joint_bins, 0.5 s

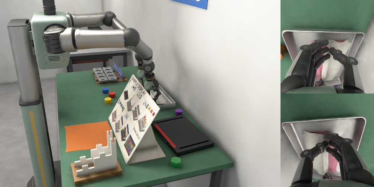R joints 95 18 -125 82 -53 0 -25, 618 -131 864, 18 0 -98, -98 0 -18, 0, tips 0 -6 143, 23 2 145, 0 11 148, -23 1 146. L joints 94 9 -125 75 -54 2 -21, 632 67 867, 19 0 -98, 98 0 19, 0, tips 0 14 143, 23 -5 145, 0 -3 147, -23 4 145. Torso joints 789. Base. Camera 96 -1542 1617, 26 86 -43, 96 -29 1

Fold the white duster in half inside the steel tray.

127 129 128 131 128 126 129 0 128 128 128 128 128 128 128 128 128 128 128 128 127 128 128 128 127 130 128 0 128 128 128 128 128 128 128 128 128 128 128 128 128 128 128 128
